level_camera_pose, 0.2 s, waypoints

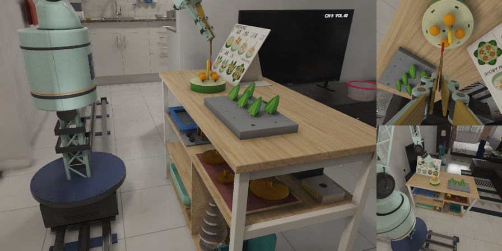R 91 130 1296, 48 78 -40, 67 -3 74, 9. Camera 1119, 0 40 92, 100 0 0
R523532574548578460567497574009

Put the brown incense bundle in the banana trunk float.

R522540576544580459568500574000
